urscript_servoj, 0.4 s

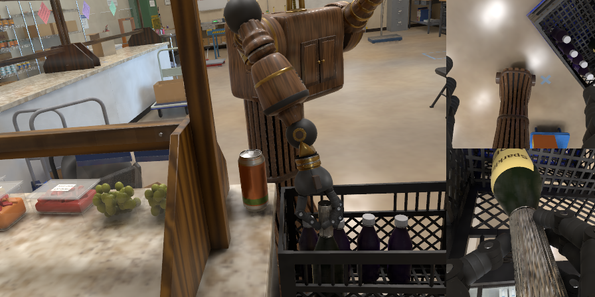R joints -58 140 95 -80 13 161, 578 -488 874, 32 -8 -94, 53 84 11, 26, tips 0 -15 140, 23 21 145, 0 29 147, -23 -1 136. L joints 114 -20 2 9 -115 112, 668 -6 1310, 0 0 -100, 0 -100 0, 126, tips 0 76 145, 23 -74 147, 0 -74 147, -23 -74 147. Torso joints 753. Camera 1138 -1112 1415, -79 51 -35, 58 81 -13
servoj([-1.0045, 2.4400, 1.6609, -1.3877, 0.2190, 2.8177]) # right
rq_move(203) # right
set_thumb([0.000, -0.015, 0.140]) # right
set_index([0.023, 0.021, 0.145]) # right
set_middle([0.000, 0.029, 0.147]) # right
set_ring([-0.023, -0.001, 0.136]) # right
servoj([1.9902, -0.3505, 0.0367, 0.1542, -2.0000, 1.9582]) # left
rq_move(0) # left
set_thumb([0.000, 0.076, 0.145]) # left
set_index([0.023, -0.074, 0.147]) # left
set_middle([0.000, -0.074, 0.147]) # left
set_ring([-0.023, -0.074, 0.147]) # left
set_torso([0.753])

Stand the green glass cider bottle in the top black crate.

servoj([-1.0349, 2.4475, 1.6535, -1.4460, 0.1928, 2.8848]) # right
rq_move(233) # right
set_thumb([0.000, 0.011, 0.124]) # right
set_index([0.023, 0.005, 0.139]) # right
set_middle([0.000, 0.010, 0.142]) # right
set_ring([-0.023, -0.008, 0.132]) # right
